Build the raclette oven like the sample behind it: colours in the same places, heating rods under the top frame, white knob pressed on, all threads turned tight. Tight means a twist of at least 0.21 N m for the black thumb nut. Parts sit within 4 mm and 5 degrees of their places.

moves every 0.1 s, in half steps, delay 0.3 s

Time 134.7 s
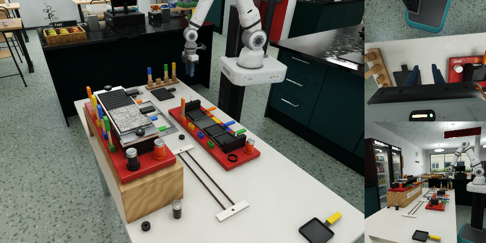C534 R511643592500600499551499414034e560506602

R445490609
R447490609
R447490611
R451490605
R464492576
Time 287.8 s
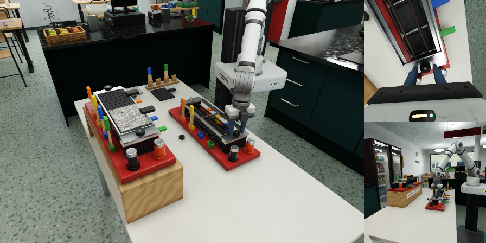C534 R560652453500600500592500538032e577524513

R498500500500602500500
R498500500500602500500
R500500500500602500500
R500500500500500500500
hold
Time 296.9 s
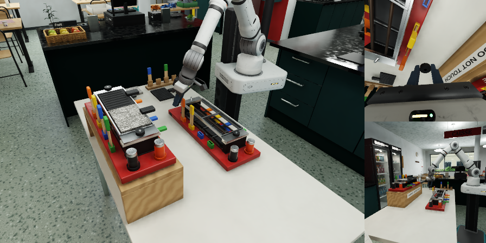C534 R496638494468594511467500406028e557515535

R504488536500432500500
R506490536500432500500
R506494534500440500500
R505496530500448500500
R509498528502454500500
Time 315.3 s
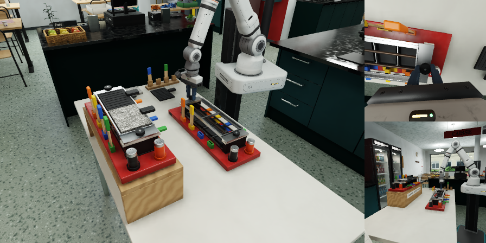C534 R515652530500600500429500570027e551511553

R500498500500384500500
R500500500500384500500
R500500500500384500500
R500500500500384500500
R500500500500384502500
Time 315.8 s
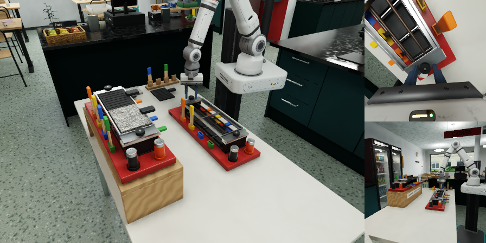C534 R514652530500600500402500479038e551510553

R500500500500384502500
R500500500500386500500
R500500500500386500500
R500500500500384500500
R500498500500384500500
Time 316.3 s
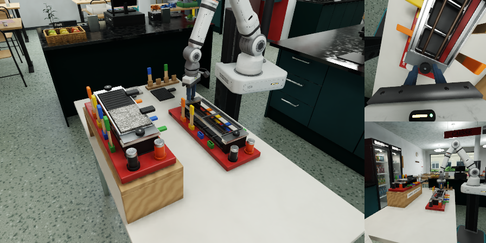C534 R514652530500600500468500405038e551511553

R500498500500384500500
R500500500500384500500
R500500500500386500500
R500500500500386500500
R500500500500384502500
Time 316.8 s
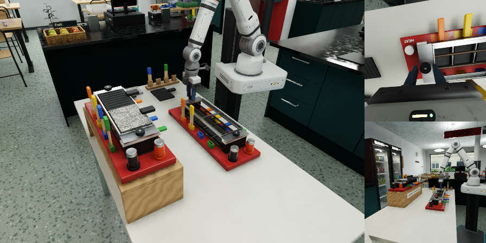C534 R514652530500600500564500423038e551511553

R500500500500384502500
R500500500500384500500
R500500500500384500500
R500500500500386500500
R500500500500400500486
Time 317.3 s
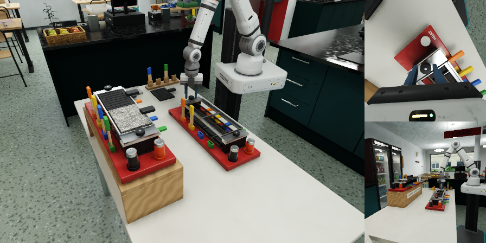C534 R514652530500600500599500514038e551511553

R500500500500476500500
R500500500500558500500
R500498500500606500500
R498498500500616500500
R498498500500616500500
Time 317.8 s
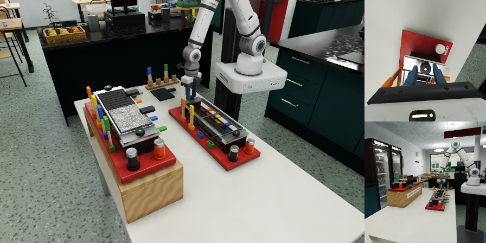C534 R514652530500600500573500568031e551511553

R498498500500616500493
R498498498500616500504
R498498498500616500500
R498498500500616500500
R498498500500616500500
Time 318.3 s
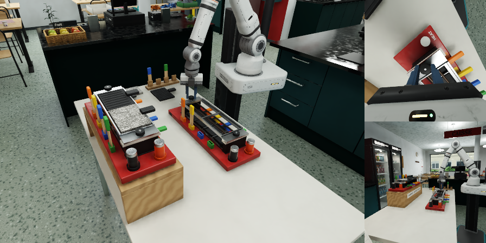C534 R515652530500600500597500474029e551511553

R498498500500616500500
R498498500500616500500
R496498500500616500500
R496498500500614500500
R496498500500614500500
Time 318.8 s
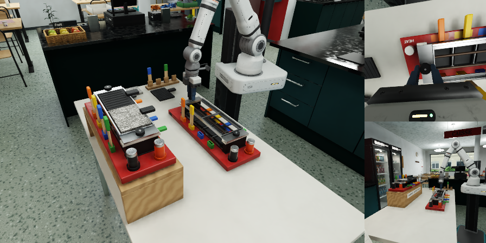C534 R515652530500600500528500404029e551511553

R496498500500616500500
R496498500500616500500
R498498502500616500500
R498498502500616500500
R498498502500616500500
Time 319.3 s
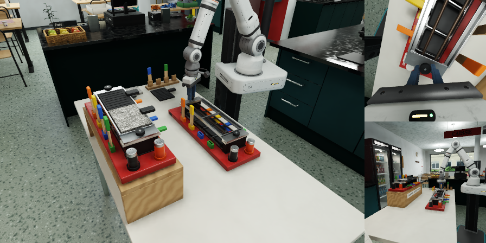C534 R515652530500600500433500425029e551511552

R498496502500616500500
R498496502500616500500
R498496502500616500500
R498496502500608498500
R498496502500570498500
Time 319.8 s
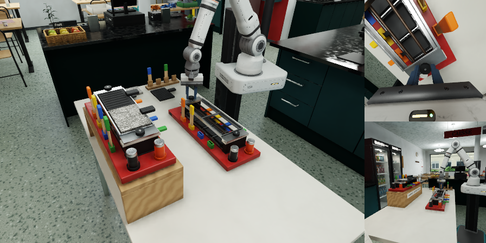C534 R515652530500600500402500518029e551511552

R498496502500530500500
hold
hold
R500496502500452500510
R500496502500408500509
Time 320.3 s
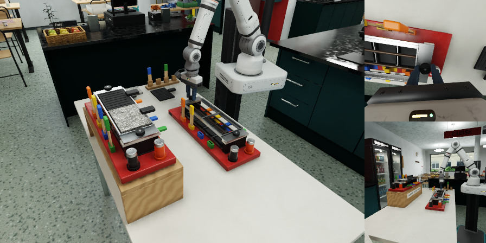C534 R515652530500600500431500572029e550511552

R498498502500384500500
R500500500500384500500
R500500498500384500500
R500500500500384500500
R500500500498384500500
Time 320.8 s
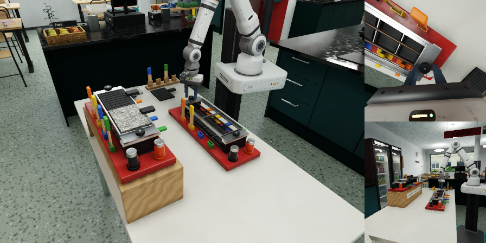C534 R514652530500600500402500519038e551511553

R500500500498386500500
R500498500500386500500
R500500500500384500500
R500500500500384500500
R500500500500384500500
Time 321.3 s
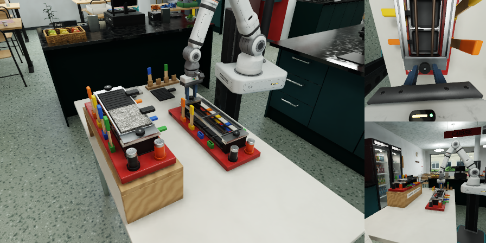C534 R514652530500600500432500427038e551511553

R500498500500384502500
R500500500500384502500
R500500500500384500500
R500500500500384500500
R500500500500384500500
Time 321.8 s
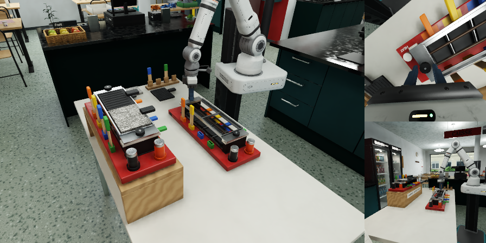C534 R514652530500600500528500404038e551510553

R502500500500386500500
R500500500500386500500
R500500500500384500500
R500500500500384500500
R500498500500384500500
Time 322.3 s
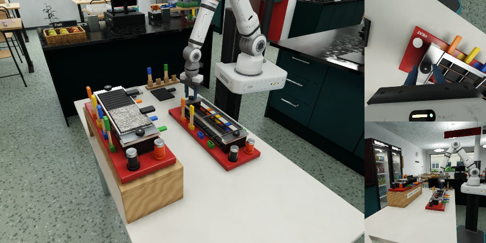C534 R515652530500600500596500473038e551511553

R500498500500384502500
R500500500500400502486
R500500500500476500500
R500500500500558500500
R500500500500606500500
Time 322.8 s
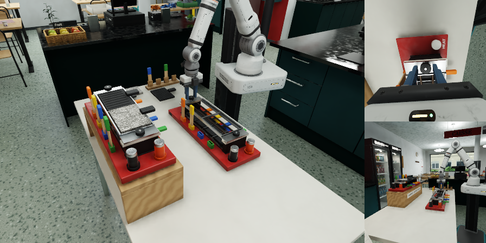C534 R514652530500600500573500568038e551510553

R498500500500616500500
R498500498500616500500
R498500498500616500493
R498500498500616500504
R498500498500616500500
